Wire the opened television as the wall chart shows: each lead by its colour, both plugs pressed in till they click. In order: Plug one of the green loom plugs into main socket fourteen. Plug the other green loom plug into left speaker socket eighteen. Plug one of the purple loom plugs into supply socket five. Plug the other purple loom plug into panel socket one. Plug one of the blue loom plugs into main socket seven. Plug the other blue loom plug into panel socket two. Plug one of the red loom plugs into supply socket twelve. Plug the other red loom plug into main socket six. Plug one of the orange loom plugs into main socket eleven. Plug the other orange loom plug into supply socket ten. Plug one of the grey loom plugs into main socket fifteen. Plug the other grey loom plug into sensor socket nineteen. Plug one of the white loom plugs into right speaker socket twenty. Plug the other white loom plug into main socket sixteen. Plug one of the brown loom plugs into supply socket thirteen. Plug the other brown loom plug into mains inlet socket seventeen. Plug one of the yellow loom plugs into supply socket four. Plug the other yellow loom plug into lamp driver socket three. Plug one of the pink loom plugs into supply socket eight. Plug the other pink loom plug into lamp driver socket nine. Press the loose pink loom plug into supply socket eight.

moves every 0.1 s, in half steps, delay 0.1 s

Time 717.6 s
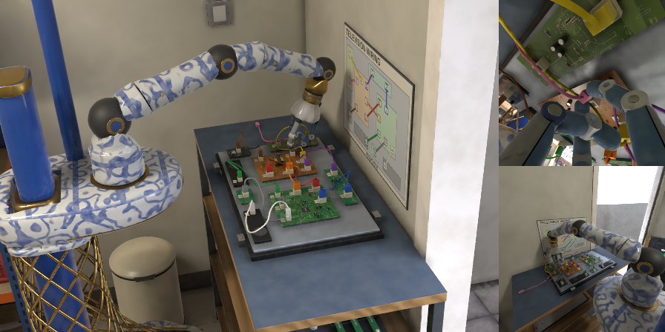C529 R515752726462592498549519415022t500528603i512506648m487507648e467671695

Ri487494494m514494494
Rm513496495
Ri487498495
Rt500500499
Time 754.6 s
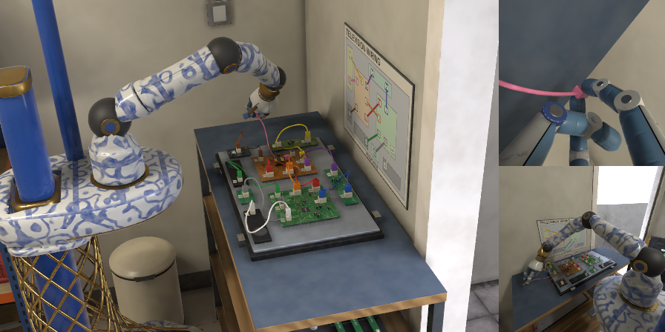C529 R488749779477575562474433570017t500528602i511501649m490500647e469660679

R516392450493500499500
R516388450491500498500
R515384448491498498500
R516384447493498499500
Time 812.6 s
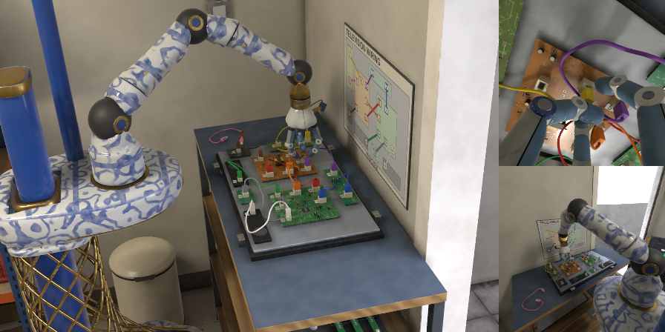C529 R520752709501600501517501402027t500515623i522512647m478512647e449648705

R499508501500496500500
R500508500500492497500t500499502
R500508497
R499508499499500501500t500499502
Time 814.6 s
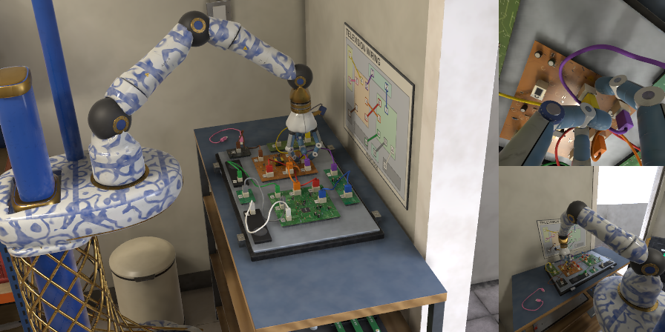C529 R521755709500600501520501402033t500523622i522512647m478512647e451650705

Rt500488506
Rt500503491
Rt500508487
hold
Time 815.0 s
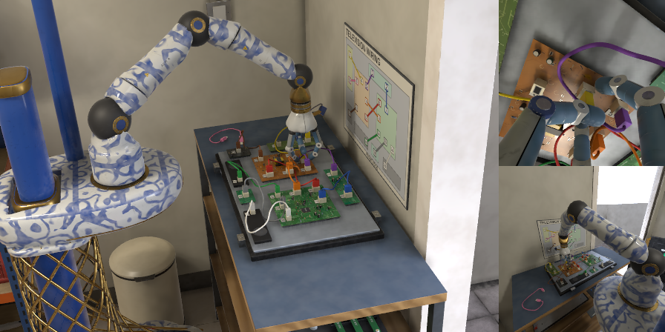C529 R521755709500600501519501402029t500518620i522512647m478512647e451650705

hold
hold
hold
hold
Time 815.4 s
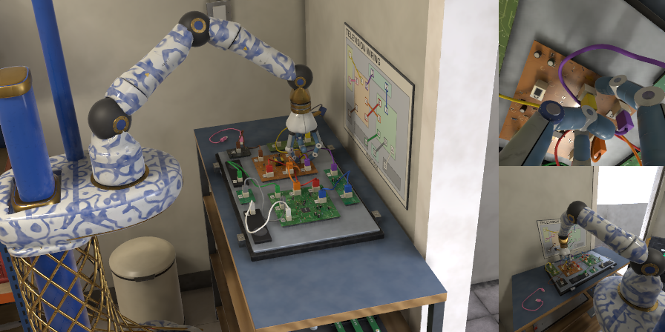C529 R521755709500600501519501402034t500525611i522512647m478512647e451650705

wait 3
Rt500496504
Rt500490515
Rt500490516
Rt500492513
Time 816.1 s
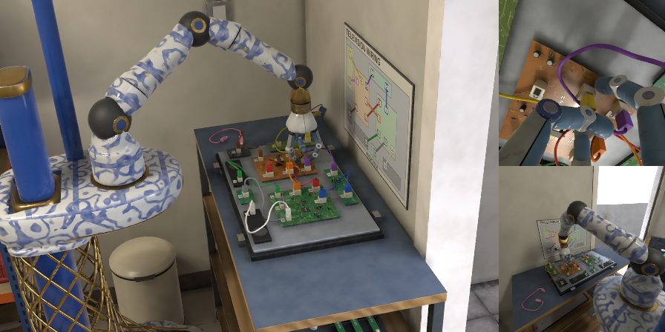C529 R521755709500600501519501402031t500521618i522512647m478512647e451650705

Rt500494509
Rt500491511
Rt500486515
Rt500482517
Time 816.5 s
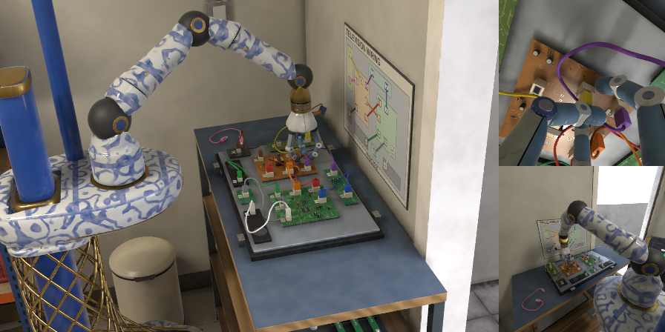C529 R521754709500600501519501402029t500518624i522512647m478512647e451650705

Rt500483513
Rt500486507
Rt500488504
Rt500489503
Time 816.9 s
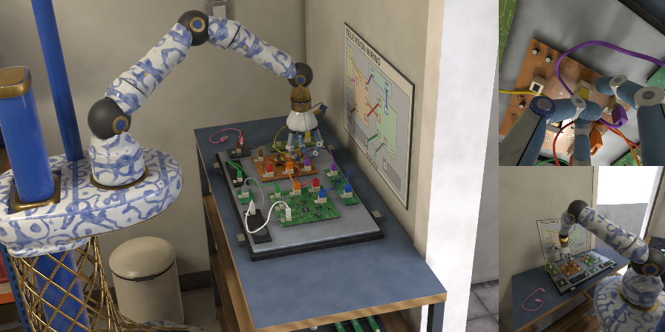C529 R521753708500600501519501402026t500512626i522512647m478512647e451650705

Rt500491502
Rt500494501
R496510504500502500500t500499498
R496510504501504499500t500501497
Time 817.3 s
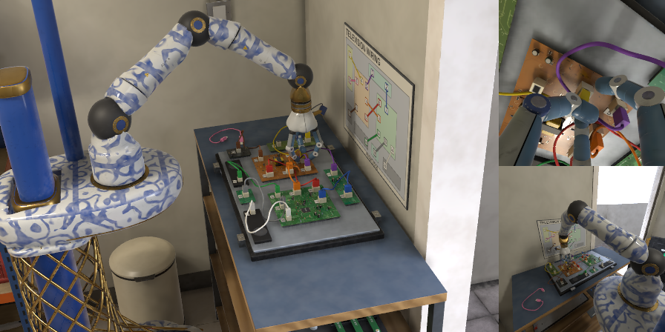C529 R521754709500600501519501402023t500509621i522512647m478512647e451650705

R497510503500504497500t500501498
hold
R499508501500496500500
R497508500501490499500
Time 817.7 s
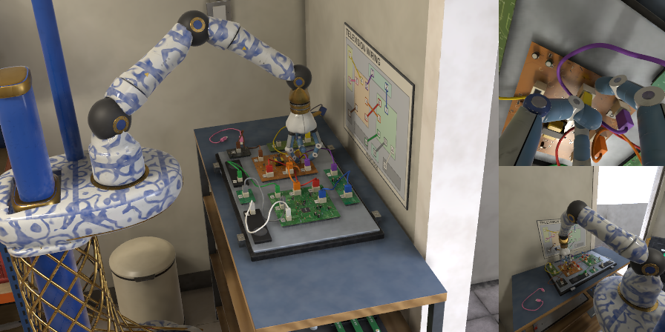C529 R521755709501600501517501402025t500512616i522512647m478512647e450650705

hold
R497508500
R499508501499504504500
R500508500498508509500
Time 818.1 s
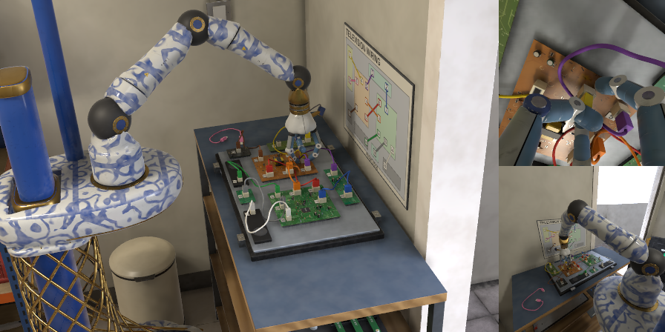C529 R521755709502600501521501402026t500512614i522512647m478512647e450649705

hold
R500510500
R499510499500496497500
R497510500501494493500t500497504
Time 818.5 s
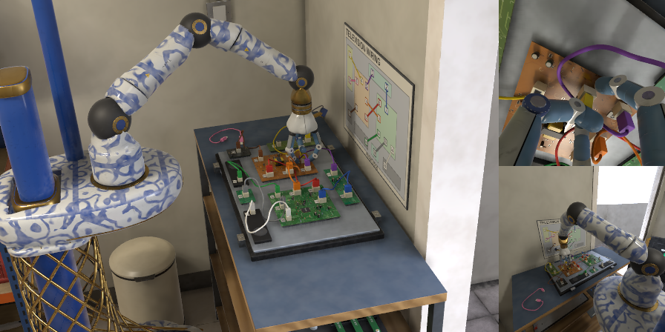C529 R521756709499600500518501402026t500513614i522512647m478512647e452651705

R497510500500498497500
R499508499500500503500
R500508500500502503500
hold
